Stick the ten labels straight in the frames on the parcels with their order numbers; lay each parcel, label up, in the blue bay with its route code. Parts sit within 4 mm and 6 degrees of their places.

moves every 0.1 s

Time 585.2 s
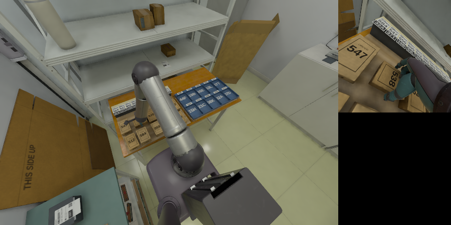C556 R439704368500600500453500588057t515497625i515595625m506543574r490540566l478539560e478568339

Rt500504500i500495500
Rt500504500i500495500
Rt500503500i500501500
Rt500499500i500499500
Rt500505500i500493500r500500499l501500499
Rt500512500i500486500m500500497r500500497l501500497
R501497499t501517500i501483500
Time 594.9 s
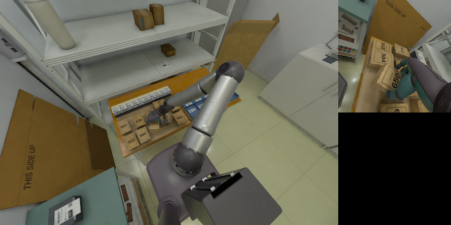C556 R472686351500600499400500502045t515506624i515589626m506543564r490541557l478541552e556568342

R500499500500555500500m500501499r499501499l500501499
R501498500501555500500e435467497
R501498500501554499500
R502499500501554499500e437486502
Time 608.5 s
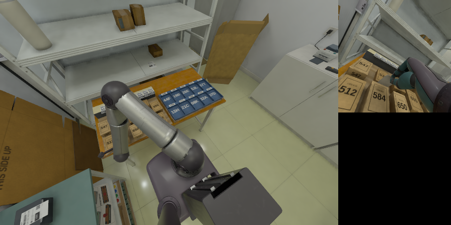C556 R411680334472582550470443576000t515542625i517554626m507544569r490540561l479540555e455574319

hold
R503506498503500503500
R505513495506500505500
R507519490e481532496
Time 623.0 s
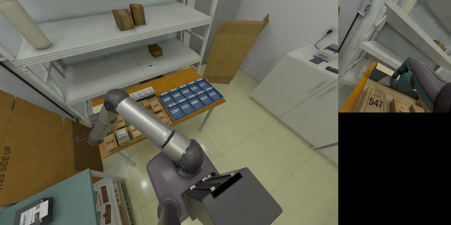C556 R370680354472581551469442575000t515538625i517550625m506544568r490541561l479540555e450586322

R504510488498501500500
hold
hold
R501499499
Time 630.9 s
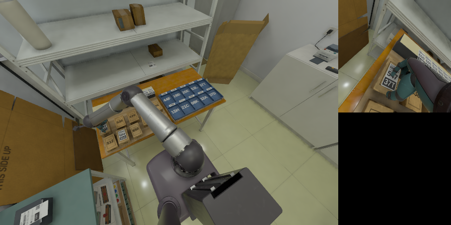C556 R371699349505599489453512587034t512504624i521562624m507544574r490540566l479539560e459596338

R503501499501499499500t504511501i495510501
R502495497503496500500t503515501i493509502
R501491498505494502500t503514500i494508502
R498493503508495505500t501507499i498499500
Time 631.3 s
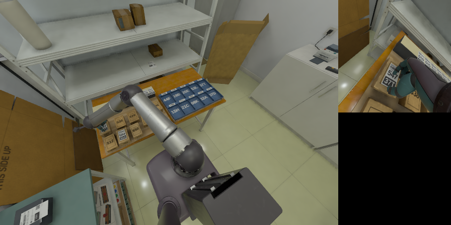C556 R372697349505600492449509585024t515518625i515571625m507544574r490540566l479539560e460595337

R495498508510498506500t502518496i502483495m500500498r500500498l500500498
R496506507t500500501i500502500m499500500r500500499l500500499
R498510504t500499501m500500501r500500501l500500501
R500508502502500501500r500500501l500500501
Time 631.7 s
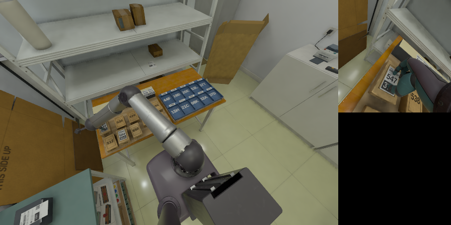C556 R370699351500600500448500585019t515523624i516570625m506544574r490540566l479539559e458594336

R501502501501500501500i499504501
R502493500t500499500
R502487500
R501486500t500499500
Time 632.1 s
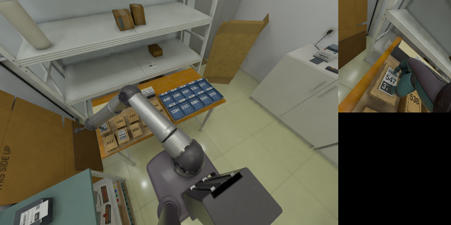C556 R370697351500600500448499585021t515522624i515572626m507544574r490540566l479539560e459593336

hold
hold
hold
R503491502506500504500
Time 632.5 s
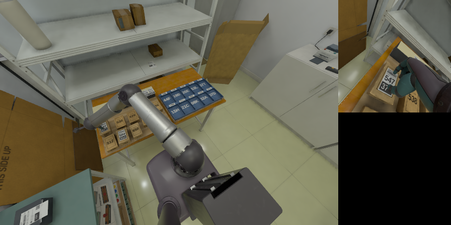C556 R370695351500600501448499585022t515521624i515572626m507544574r490540566l479539560e459592336

R506484505513501507500
R509479509518501510500
R511480513519502511500
R513485520520502512500
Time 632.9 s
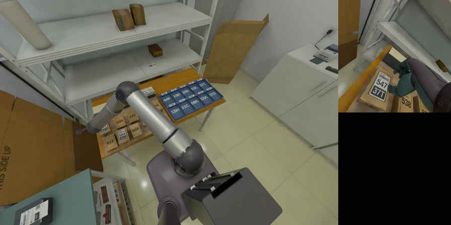C556 R372689356489597520451477584022t515521624i515572626m507544574r490540566l479539560e459586333

R516490526520501512500
R519496534520501512500
R521499540520501512500
R521502541520502511500e501520511
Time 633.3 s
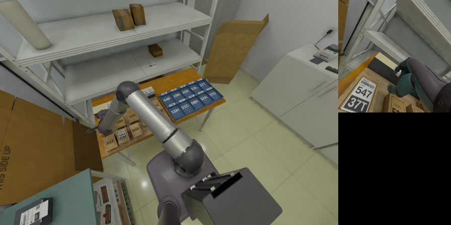C556 R377688368477588542457452576022t515521624i515572626m507544574r490540566l479539560e459586333

R519504540520501511500
R512509539519501511500
R505513538517500510500
R501511526512500507500
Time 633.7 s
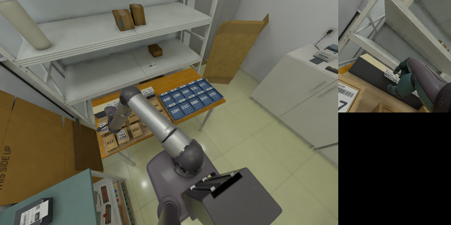C556 R380690381468575558463434566022t515521624i515572626m507544574r490540566l479539560e458596336

R500505514
hold
hold
hold
R497503507t500505500i500494500
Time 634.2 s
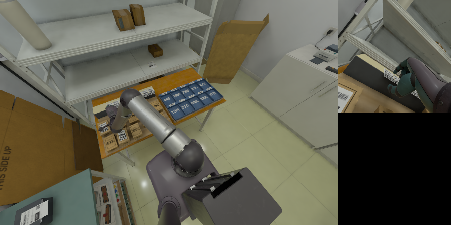C556 R380691384466571562466429562022t515521624i515572626m507544574r490540566l479539560e457600337

R493506514
R490506519t500505500i500494500
R490503519t500504500i500495500
R494500513t500504500
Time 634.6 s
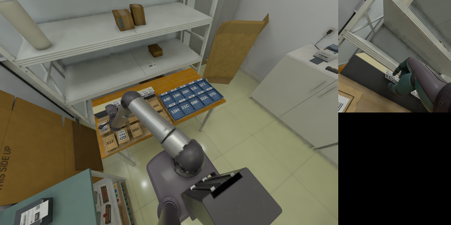C556 R377693390466571562465430562013t515527624i515566626m507544574r490540566l479539560e457604337

Rt500504499i501493498
Rt501514496i502485495m500500497r500501498l500500498
Rt500501500i500501500m499500500r500501500l501500500
Rr500500501
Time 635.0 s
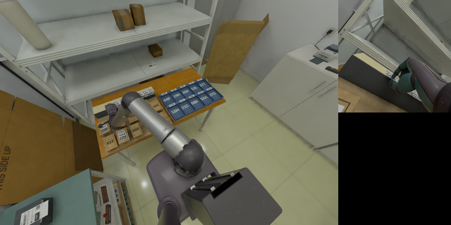C556 R376693391466571562465430562000t516536622i517555623m506544573r490541565l479539559e457605337

Rm500500502l500500501
R501498499t500502501i500498501
R502498498
R502497497t499505500i500495500
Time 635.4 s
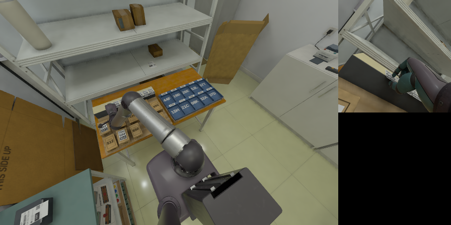C556 R376693391466571562465429562004t516533624i516560626m506544575r490540566l479539560e457604337

R503496497t499505500i500494500
R503496497t500505500i501494500
R503496497t500505500i501494500
Rt500505500i501495499
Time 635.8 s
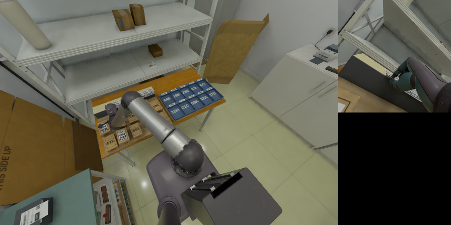C556 R376692390466571562465430562000t515539625i516554626m506544575r490540566l478539560e457603337

R502497498t500502499
Rt501504498i501494498m500500498r500500498l500500498
Rm500500497r500500497
R501491499t500505498i501494498m500500497l501500497
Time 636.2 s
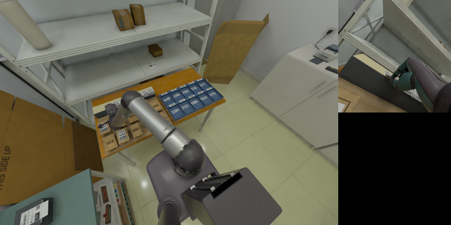C556 R377692390466571562466430562000t515540624i517552626m506544574r490540565l478539559e457603337

R501479500m500500497r500500497
R501466501t500504499m500500497l501501498
R501460501m500500497r500501498
R507461496499500500500l500501499
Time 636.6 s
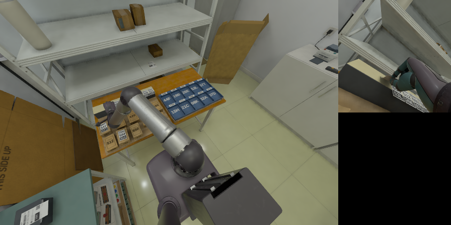C556 R377683390466571562466429562000t515540624i517552626m506544569r490540562l479540556e459595337

R518468487498501500500
R532478477497502500500
R544488468496502500500
R551496462496502499500e517473501
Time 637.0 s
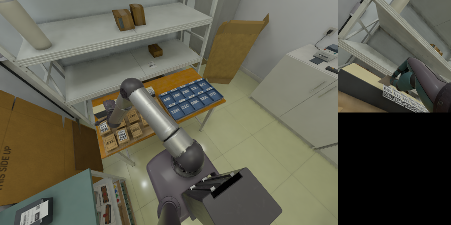C556 R385675384467573560466431564000t515540624i517552626m506544568r490541561l479540555e463583336

R555500459495502499500
R556502459495503499500
R556502458495503499500
R556502458495503499500
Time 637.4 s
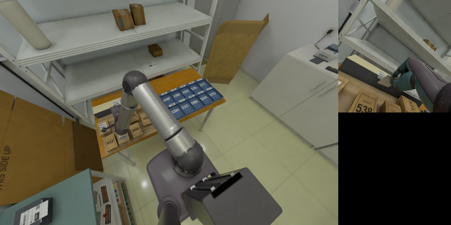C556 R403675370469576557468435569000t515540624i517552626m506544568r490541561l479540555e468575336

R556502458495502499500
R555502459495502500500
R555503459495503500500e507495504
R552507461495503500500
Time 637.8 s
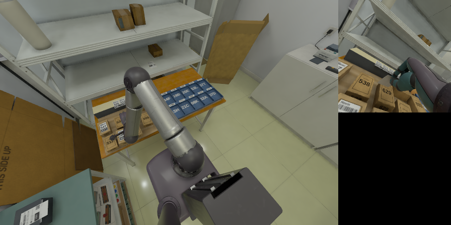C556 R421676356471579553469440573000t515540624i517552626m506544568r490541561l479540555e471572336

R546515466496502499500
R534517474497501499500
R520513485498501499500
hold
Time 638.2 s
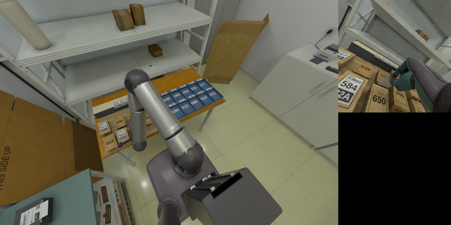C556 R433681347472582550470443576000t515540624i517552626m506544568r490541561l479540555e469576338

hold
hold
hold
R502507499503501503500
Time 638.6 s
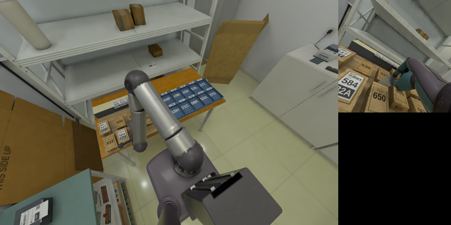C556 R434681347473582550470443577000t515540624i517552626m506544568r490541561l479540555e469577338

R504515498506502505500
R506522492506501505500
R508523487
R509523485502500501500
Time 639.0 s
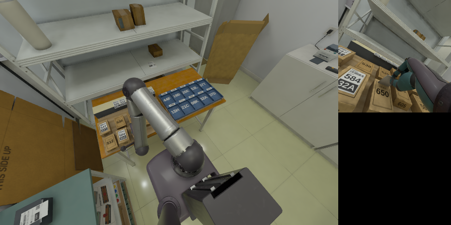C556 R435687345470578555474438574000t515540624i517552626m506544568r490541561l479540555e463588338

R509522486
R506519491497500498500
R503516496493500496500
R501511500487500493500
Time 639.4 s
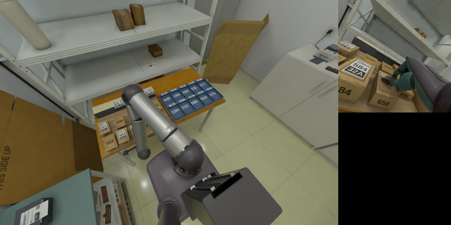C556 R437694342471580553473440575000t515540624i517552626m506544568r490541561l479540555e460595339

R500506503483500491500
R499503504480500490500
R498501505479500489500e535459510
R498500505478500489500
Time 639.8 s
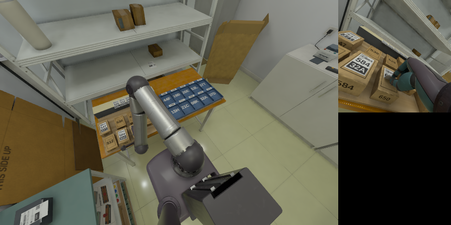C556 R437697342481592535467460586000t515540624i517552626m506544568r490541561l479540555e469584342

R498498505480500489500
R499498503485500493500
hold
hold
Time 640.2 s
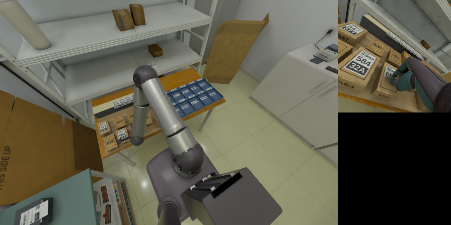C556 R437697343490598518465480591000t515540624i517552626m506544568r490541561l479540555e477574343

hold
hold
R501499500
R500499501498496498500t501502499i500498499
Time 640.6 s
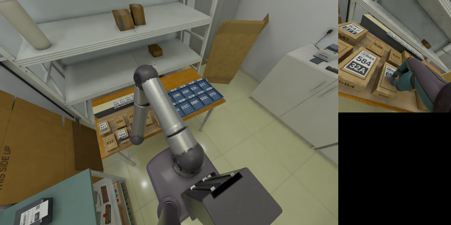C556 R437697343490598517464481591000t515540624i517552626m506544568r490541561l479540555e478574343

R499498503495490495500t500501500i500501500
R498499504493487494500t500498500i500502500
R499500503494489495500t500495500i500504500
R500501502496493497500t500491500i499508500m500500502r500500501l500500501
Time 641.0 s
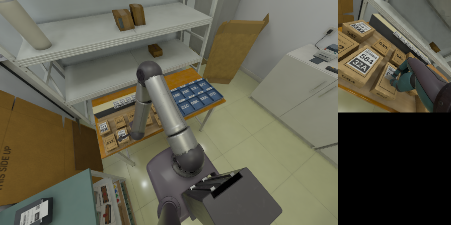C556 R436697343495599509452489587000t515538624i517555625m506544568r490541561l479540555e481570342

R500502502t500490500m500500504r500500502l500500502
R500502502498499499500t500491500m500499504
R500502502498500499500m500500503r500500502l500500502
R500501501498500499500t500497501m500500502r499500502
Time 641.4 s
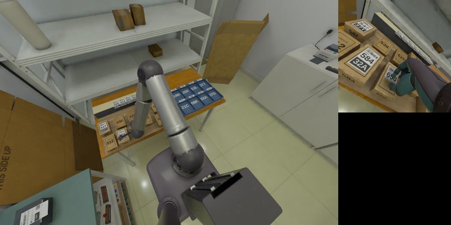C556 R436698344496600507451492587009t515528624i516561626m506544573r490541564l479540558e483569343

hold
R501500500499500500500t500501501r500500502l500499501
hold
Rt501504500r500499501
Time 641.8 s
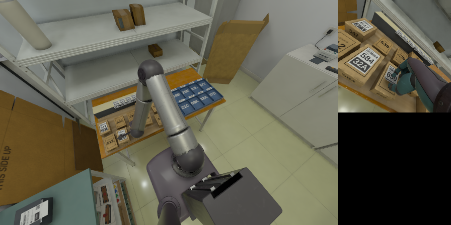C556 R435698344497600506451493587011t515527625i516561626m506544574r490541566l478540559e483569343

Rt501504500l501499501
Rt500503499i503502500
Ri504502500
Rt499500500i504502500
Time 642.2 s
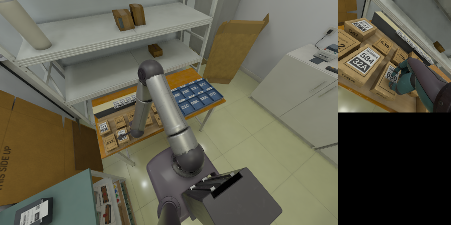C556 R436698344497600506451493587008t515530624i519563626m506544574r490540566l479539560e483569343

Rt500499500
Rt500499500
Ri501500500
hold
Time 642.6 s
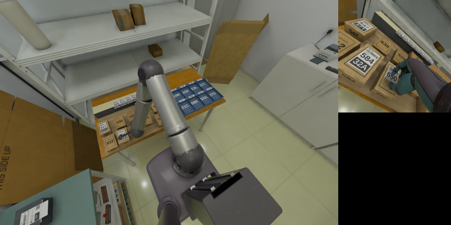C556 R436698344497600506451493587009t515529624i521563626m506544574r490540566l479539560e483569343

hold
hold
hold
R502500499495500497500
R502501499490500494500
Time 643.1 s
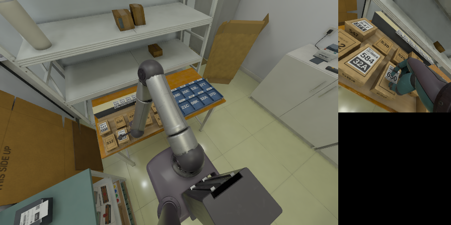C556 R436698344497600505451494587009t515529624i521563626m506544574r490540566l479539560e483569342

R501503500487500493500
R500503500487500493500
R500504499491500495500i500501500
R501504498i499502500
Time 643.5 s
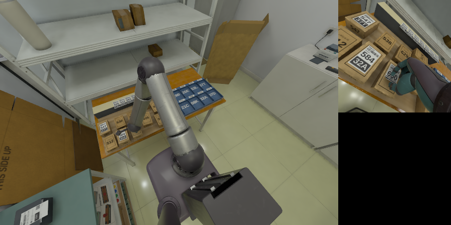C556 R435698344505600491451510587009t515529624i521562625m506544574r490540566l479539560e484564340

Ri499503501
Ri500504501
Ri500504502
Ri501504502
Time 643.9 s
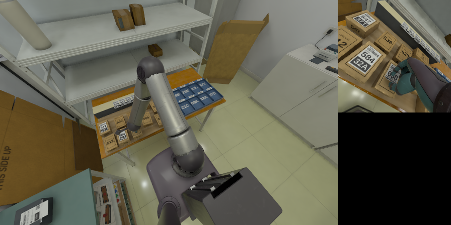C556 R435698344505599490451511587009t515529624i520563625m506544574r490540566l479539560e484564339

Rt498483500i500506502
Rt496476500i500508501
Ri500509500
Ri499510500
